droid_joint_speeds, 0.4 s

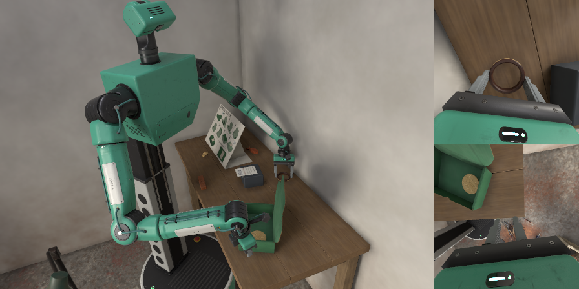R joints 20 20 -31 95 38 -94 -26, 540 -150 178, 1 22 -98, 86 -50 -10, 28. L joints -5 54 -24 84 64 -55 -60, 405 490 42, 9 -19 -98, -90 -44 0, 76. Torso joints 877. Base. Camera 910 -731 1016, -54 68 -50, 81 57 -9

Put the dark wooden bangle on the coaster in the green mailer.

[0.00, 0.00, 0.00, 0.00, 0.00, 0.00, 0.00, 0.74, -0.29, 0.26, 0.19, 0.73, -0.20, -0.11, 0.95, 0.40, -0.001, 0.000, 0.000, 0.000]
